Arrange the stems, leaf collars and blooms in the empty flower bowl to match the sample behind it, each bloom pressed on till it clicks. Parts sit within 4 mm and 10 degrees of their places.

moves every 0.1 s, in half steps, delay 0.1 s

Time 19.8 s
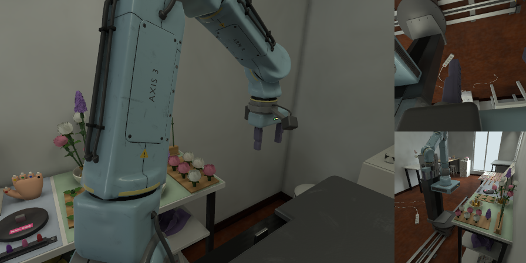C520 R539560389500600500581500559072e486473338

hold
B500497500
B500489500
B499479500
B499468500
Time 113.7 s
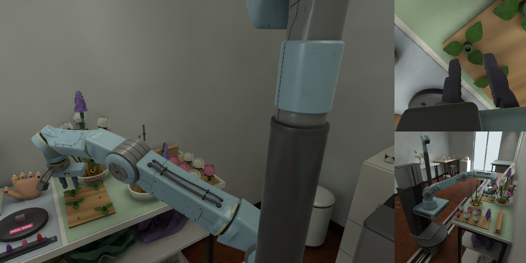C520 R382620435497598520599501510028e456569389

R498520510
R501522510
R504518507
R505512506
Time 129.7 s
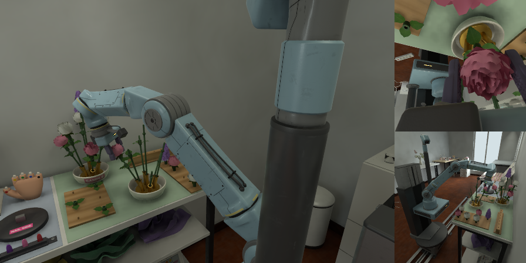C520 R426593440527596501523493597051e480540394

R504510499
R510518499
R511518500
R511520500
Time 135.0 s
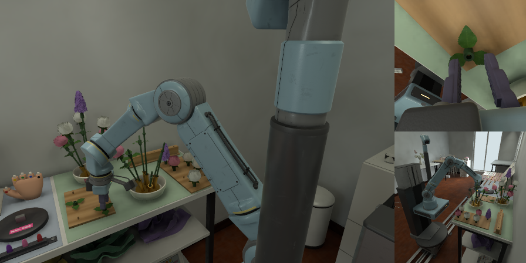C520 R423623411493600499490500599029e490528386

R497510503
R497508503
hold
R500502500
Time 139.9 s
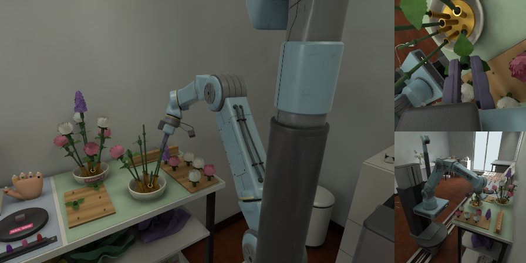C520 R465594462466585460490539591013e518529413

R496510496
hold
hold
hold
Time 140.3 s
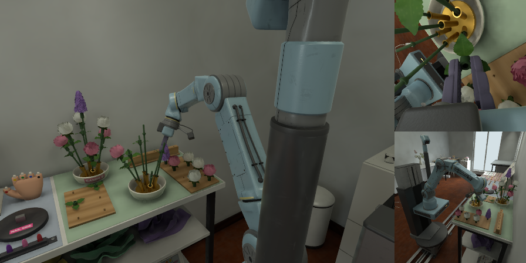C520 R464596461466585460490539591013e518529413

R497512494
R493522490
R493524490
R495518491
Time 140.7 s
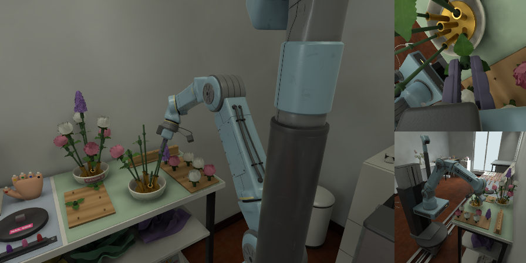C520 R463599460466585460490539591013e518529412

R497514494
R497508497
R499506499
R499504499500500500515
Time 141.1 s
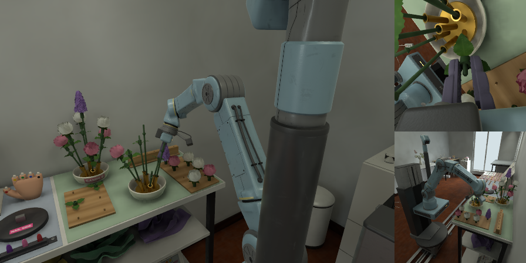C520 R462601459466585460490539592013e517529412

R499502499
hold
hold
hold
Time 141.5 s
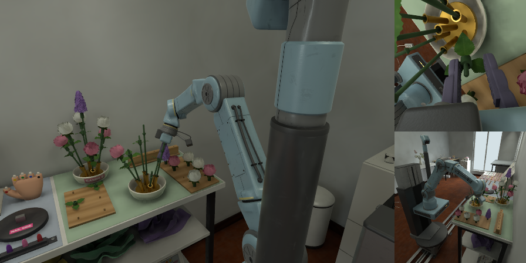C520 R462602458466585460490539592028e517529412

R502498496
R502494493
hold
hold
hold
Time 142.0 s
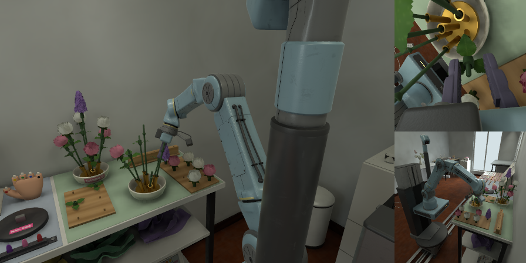C520 R462601457466585460490539592028e517529412

R507484507
R514470515
R516464518
R515466519504502499533
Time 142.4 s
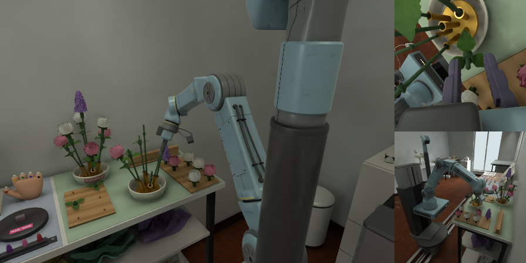C520 R464598459466585460490539592028e518528412

R521476522511504495500
R530490526520506492500
R539512530526508490500
R546528534530510488500
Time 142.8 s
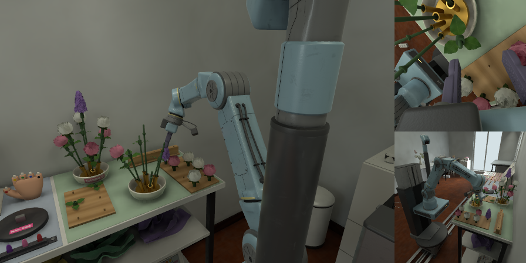C520 R469593464468589468494531595056e520526409

R547544535531512490500
R541554532529512490500
R529552525524508491500
R516544518520506492500
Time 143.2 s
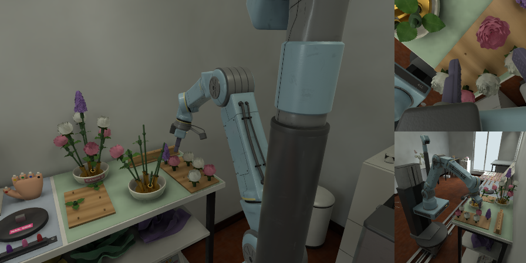C520 R478601471474596491504510599061e521524406

R503532509513504496500
R494522503506502497500
R494512500
R497504500
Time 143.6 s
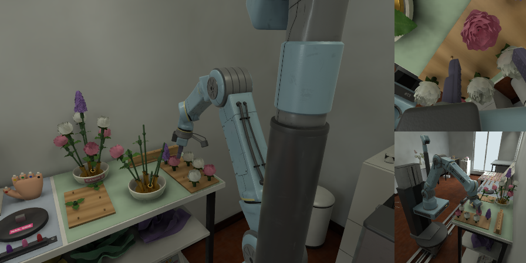C520 R480608474477597501507500600061e520524405

hold
hold
R493514501
R484530501
R479540501
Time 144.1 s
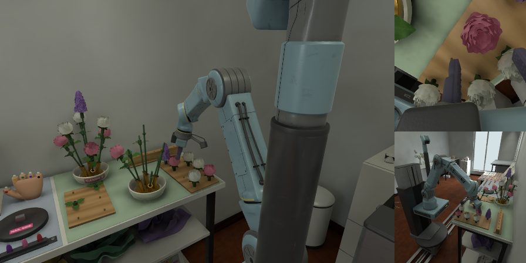C520 R479610474477597502507500600061e519524406

R476538501
R481532504
R489522505
R491516505e487508507
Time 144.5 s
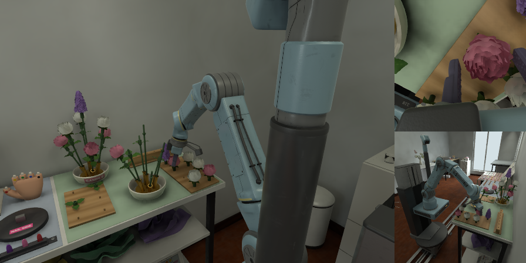C520 R474618474478597501507500600061e516528410

R493510504e487506504
R497506503
R499506501
hold
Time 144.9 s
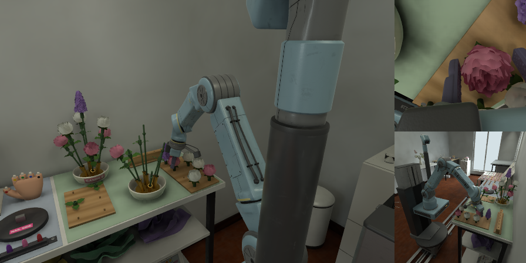C520 R473621475477597502507500600061e514529411

hold
R499500501500500500460
R499500501500500500460
R500500500500500500460
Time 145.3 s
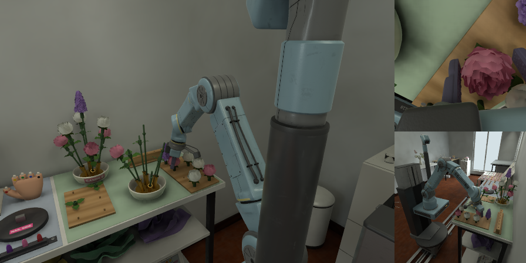C520 R473621475477597502507500600061e513530411

R501500499500500500460
R500500500500500500490
R500500500500500500490
R500500500500500500490
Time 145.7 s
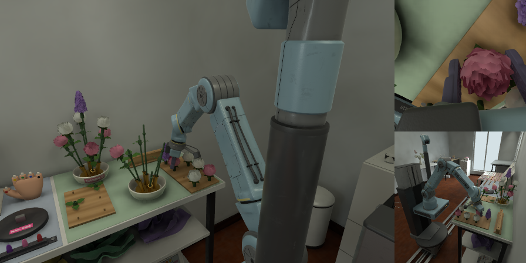C520 R473621475477597502507500600051e513530411

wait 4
R500484500
R500468500499500501500
R497446494494504505500
R493430490487506509500
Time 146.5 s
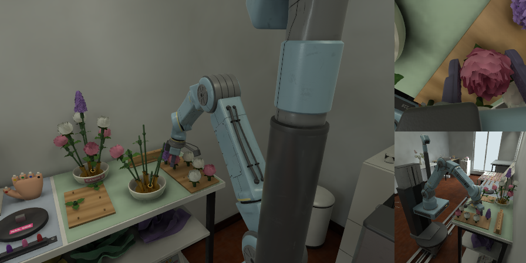C520 R473618475477597501507500600051e514529410

R489418480478508512500
R484418474473510515500
R481418468470510517500
R478422465470510517500
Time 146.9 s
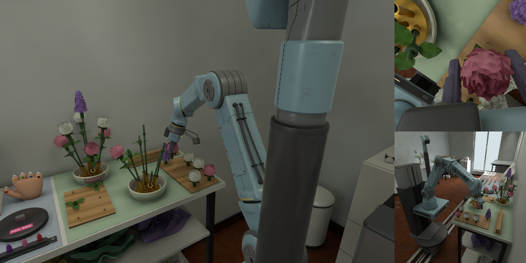C520 R470602471469594490513515598051e518525407

R480430467468510516500
R483442470470510515500
R487464477476508512500
R488486481483506508500
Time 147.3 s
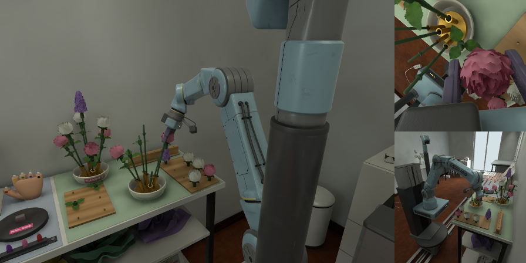C520 R466586464456586472517538591051e522524406

R491504487490502504500
R496514490496500501500
R497512494
hold
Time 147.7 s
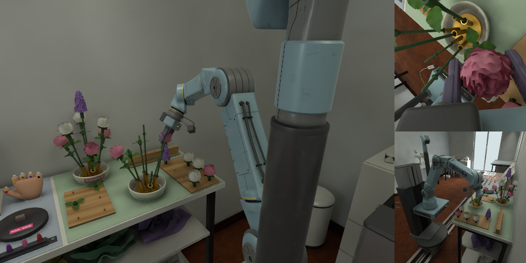C520 R464586461452581466517546587051e522524407

hold
hold
R500502497503500500500
R500504494
R499508493501500499500
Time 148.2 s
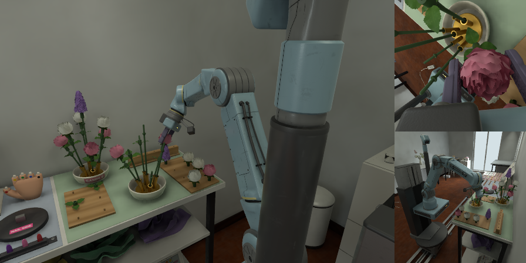C520 R464586461452581466517546587051e522524406

R496512496
R495510494
R496510496
hold
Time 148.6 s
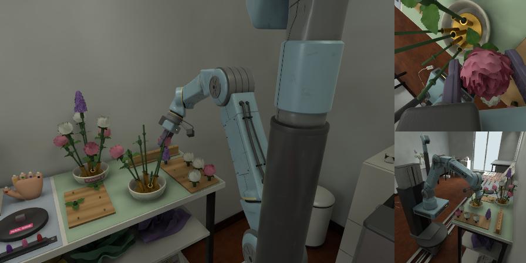C520 R464588459453582467517545587051e522523406

hold
hold
R497510494
R495518491
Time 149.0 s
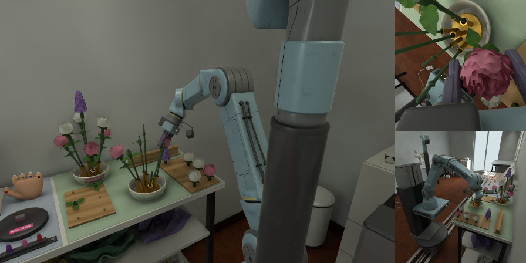C520 R463589459453582467517545587051e521524406

R495518491
R493520490
R492520491497500500500
R493518493
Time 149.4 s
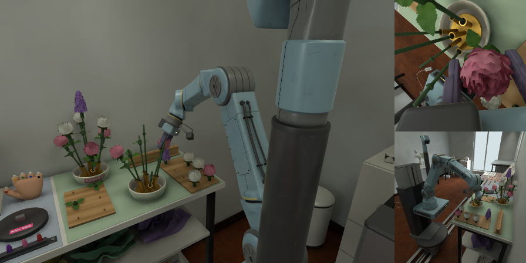C520 R463591458452582469518544588051e521523405

R496510496
R499500501
R500494503
R501490504
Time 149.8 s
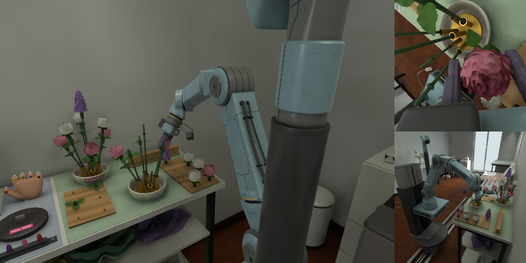C520 R463590458453582468518544588051e521523405

R503490503
hold
hold
hold
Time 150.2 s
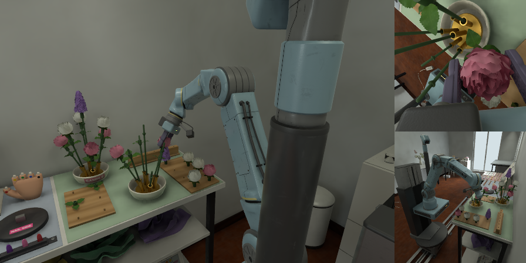C520 R463589459453582468518545588051e522523405

R497506497
R497510494
R497508497
R499502499500500500510
hold
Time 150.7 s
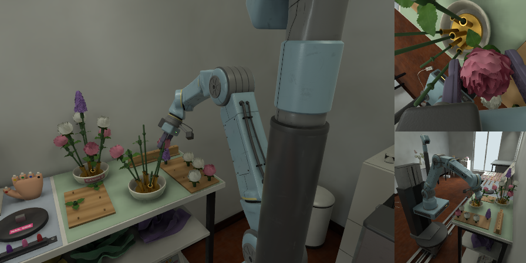C520 R463590458453582468518545588051e521523405

hold
hold
hold
hold
R506490500
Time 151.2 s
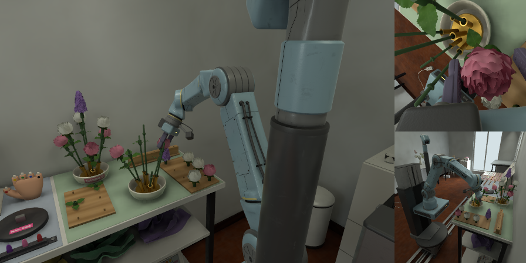C520 R463590458453582468518545588062e521523405

R513478502
R524464508
R531456515
R529462514
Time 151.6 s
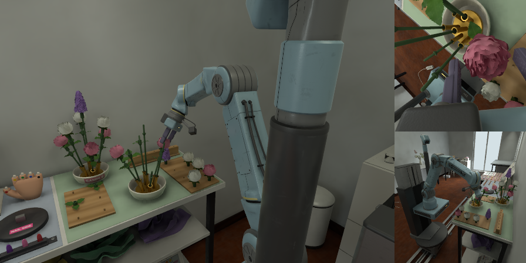C520 R467585459453582468518545588062e523522404

R527476508504498499500
R536500494511496495500
R550522480519494491500
R562540469523492489500
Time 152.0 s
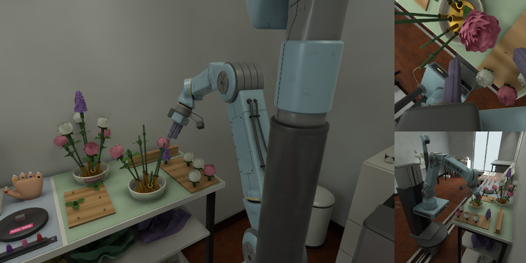C520 R473581460455584471517540590062e526520402

R572554463524490488500
R575560457525492485500
R572560457523492487500
R569560457523490487500
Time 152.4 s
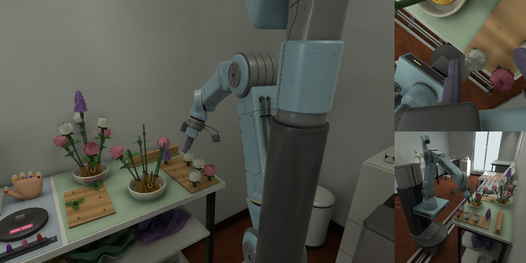C520 R490594451465593486514520597062e532514390

R565558461522490485500
R549548470520492486500
R532540481516494488500
R510530490509496492500
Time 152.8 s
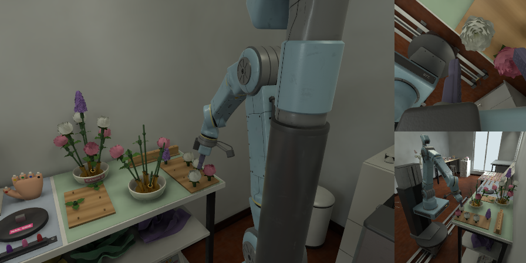C520 R502605444475597499509503600062e535511381

R496522498504498496500
R494512500
hold
hold
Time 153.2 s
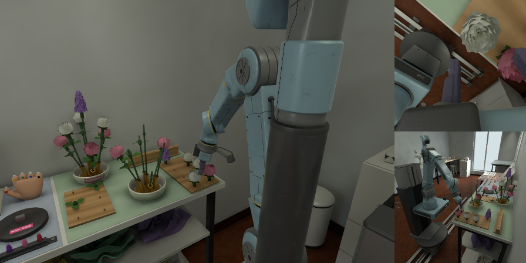C520 R502609443477597502507500600062e535511381

R492514500
R483530499
R479538501
R480538502
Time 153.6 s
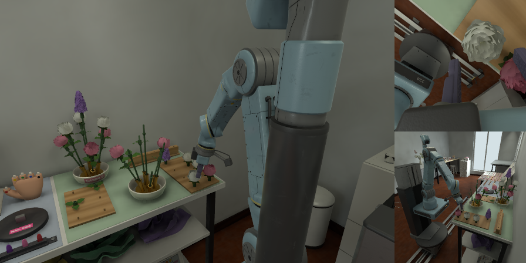C520 R499614443477597502507500600062e533512383

R481532504
R486524505
R491514505
R494510505
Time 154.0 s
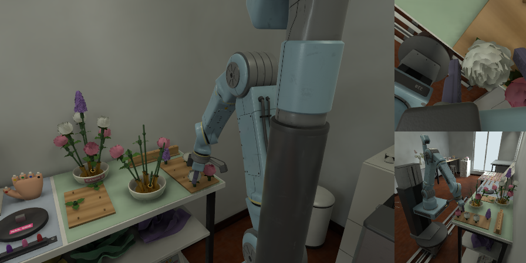C520 R496620444477597502507500600062e530514389

R497506503
R499504501
hold
R499502501
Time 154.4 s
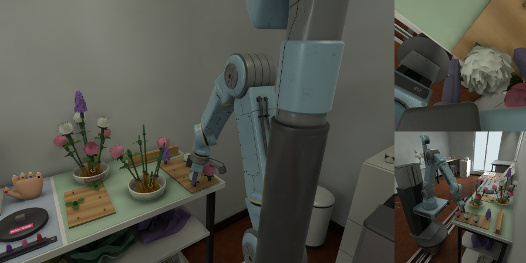C520 R495621445477597502507500600062e530515390

R500502500500500500460
R500500500500500500460
R500500500500500500460
R500500500500500500460
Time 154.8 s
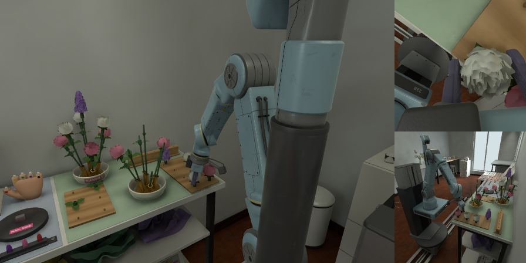C520 R495621445477597502507500600052e529515390

R500500500500500500490
R500500500500500500490
R500500500500500500490
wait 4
R500486500
R499468499
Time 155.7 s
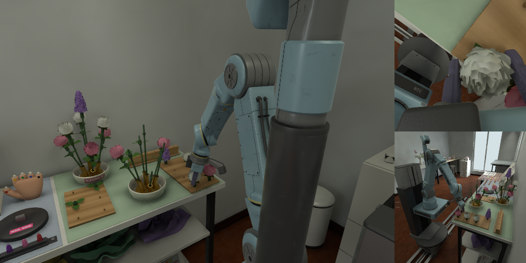C520 R495622445477597502507500600051e529515390

R497448494501502499500
R493432490504504496500
R482418478507506496500
R473416468509506495500
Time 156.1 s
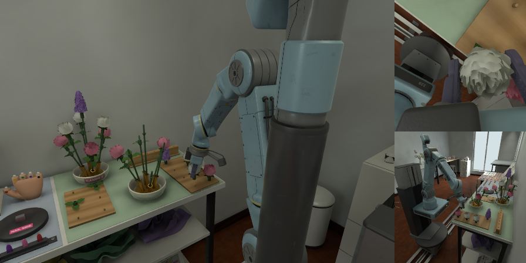C520 R495611444479598504509498600051e532512382

R463418461510508493500
R456424459509508495500
R448428459509506495500
R442430459509506495500
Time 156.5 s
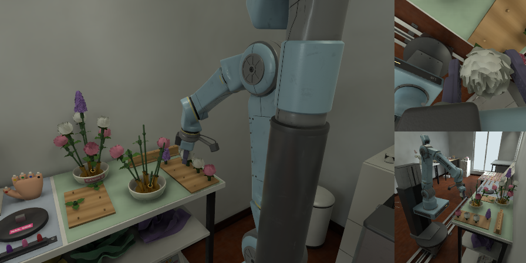C520 R487593435483598512515491598051e536508368

R435434460507506496500
R431440461507506496500
R425448466507506496500
R419452469507504496500
